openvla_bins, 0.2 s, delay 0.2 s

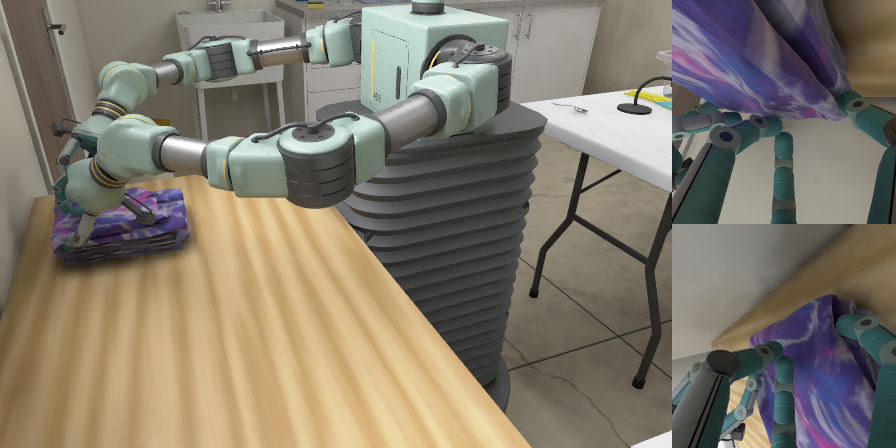R -478 -60 971, -24 91 -32, 52 41 75, 37, tips 0 -10 146, 52 29 147, -8 5 147. L -448 -21 902, -67 38 64, 13 90 -41, 38, tips 0 60 147, 9 -5 147, -8 -5 147. Base. Camera 509, 0 -87 -49

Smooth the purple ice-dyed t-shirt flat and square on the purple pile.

128 128 128 128 128 128 67 128 128 128 128 128 128 128 128 128 128 128 129 128 128 128 67 128 128 128 128 128 128 128 128 128 128 128 128
